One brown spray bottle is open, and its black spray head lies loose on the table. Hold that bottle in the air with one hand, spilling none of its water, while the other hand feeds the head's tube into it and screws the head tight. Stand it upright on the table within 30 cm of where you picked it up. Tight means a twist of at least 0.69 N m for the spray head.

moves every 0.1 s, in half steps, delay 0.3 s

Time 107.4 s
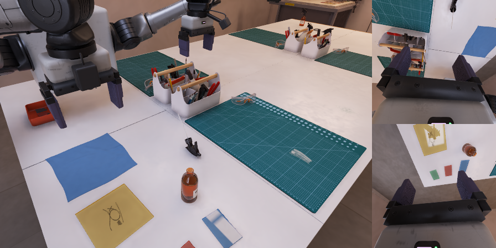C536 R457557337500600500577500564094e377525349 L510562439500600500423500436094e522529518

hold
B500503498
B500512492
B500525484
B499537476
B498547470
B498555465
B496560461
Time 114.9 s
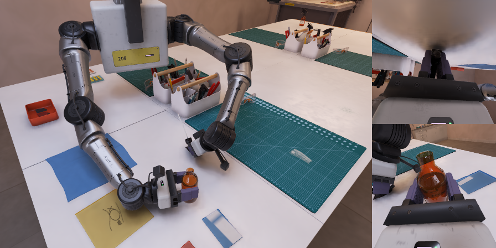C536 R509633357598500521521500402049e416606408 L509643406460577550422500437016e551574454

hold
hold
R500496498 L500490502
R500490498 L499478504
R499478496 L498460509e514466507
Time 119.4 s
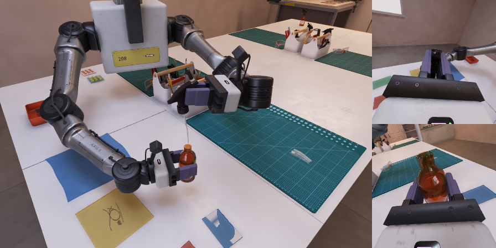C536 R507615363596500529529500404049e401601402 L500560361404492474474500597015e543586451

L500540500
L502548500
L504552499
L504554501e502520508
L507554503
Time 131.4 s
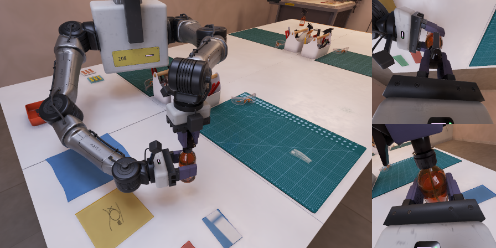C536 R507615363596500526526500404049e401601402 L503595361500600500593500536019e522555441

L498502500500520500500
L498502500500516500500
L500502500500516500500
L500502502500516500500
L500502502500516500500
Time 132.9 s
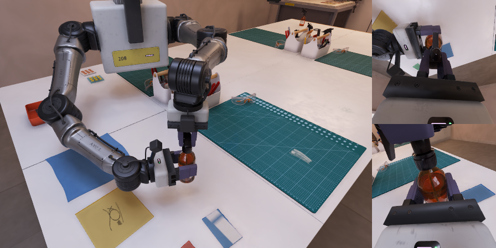C536 R507615363597501525525499403047e400601402 L503595361500600500600500496020e522556441

L500502502500508502527
hold
hold
L498502500500510500500
hold
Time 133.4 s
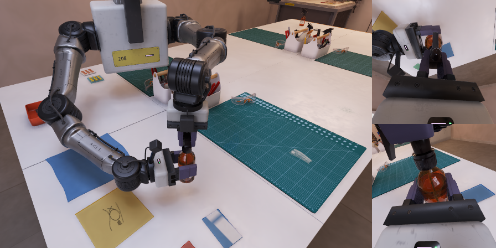C536 R507615363597501525525499403047e400601402 L502595361500600500600500496020e522556440

hold
hold
hold
L500498500
L502488500
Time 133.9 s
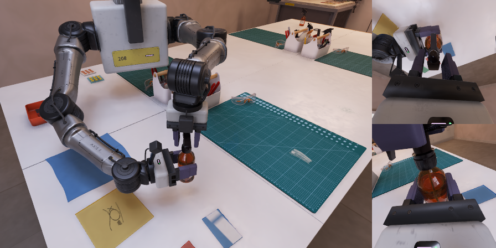C536 R507615363596500529529500404047e401601402 L502596361500600500600500492044e522556440

L502474502
R500502498 L507456503
R500508498 L513442505e501464504
R502518500 L529436510e515458511
R502528500 L546440517
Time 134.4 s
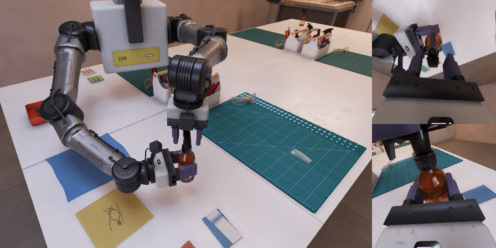C536 R507615363596500529529500404047e401601402 L503593362500600500600500492047e522554441

R500542500 L556452523
R500552502 L556464523
R500550502 L544478517
R500542500 L529486512
R500530498 L513494505
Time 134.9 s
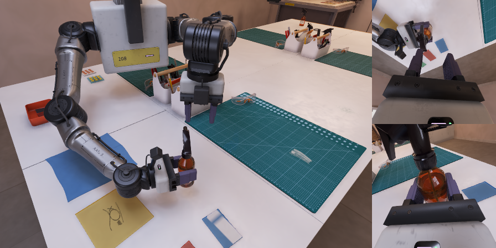C536 R507622363596500529529500404047e404604403 L512578365500600500600500492047e528546444

R500520498
R500512500
R500506500
hold
hold
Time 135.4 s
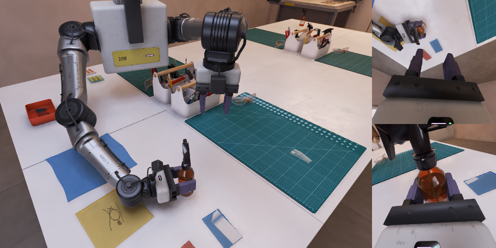C536 R507632363596500529529500404047e409608407 L519574368500600500600500492047e534544447

R500502500500500500527
hold
hold
hold
hold
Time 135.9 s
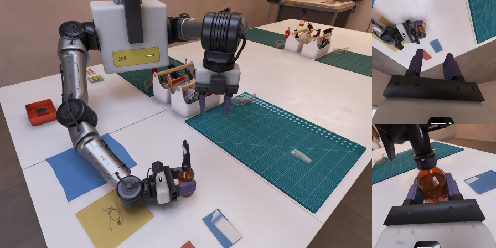C536 R507633363596500529529500404047e410608407 L519574368500600500600500492047e534544447

hold
hold
hold
R496500499
R489500496
R478500492
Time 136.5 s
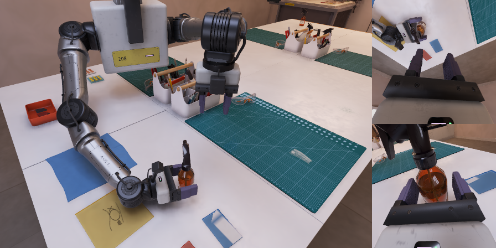C536 R507633363596500529529500404074e410608407 L519574368500600500600500492047e534544447

R465498489
R450494486
R439490482
R439486482
R443482483
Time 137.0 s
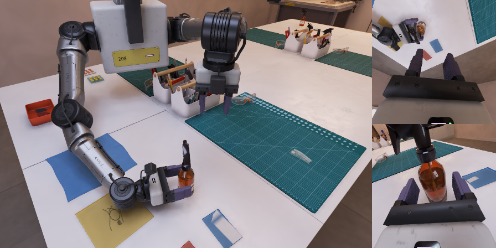C536 R501633361596500529529500404074e406608406 L519574368500600500600500492047e534544447

R457482489
R472486492
R485492495
hold
R500498500
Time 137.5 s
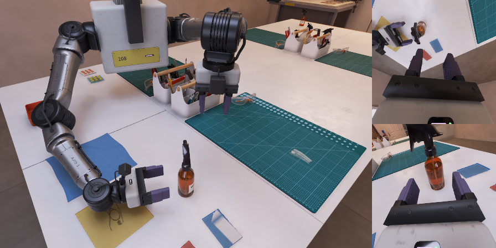C536 R487629357596500529529500404074e392607404 L519574368500600500600500492047e534544447

hold
hold
hold
hold
hold
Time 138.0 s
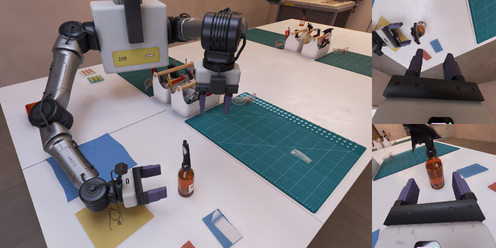C536 R486628357596500529529500404074e390607403 L519574368500600500600500492047e534544447

hold
hold
hold
hold
hold
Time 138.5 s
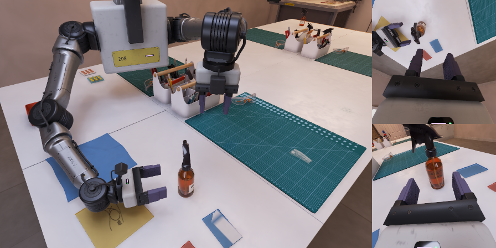C536 R486628357596500529529500404074e390607403 L519574368500600500600500492047e534544447

done
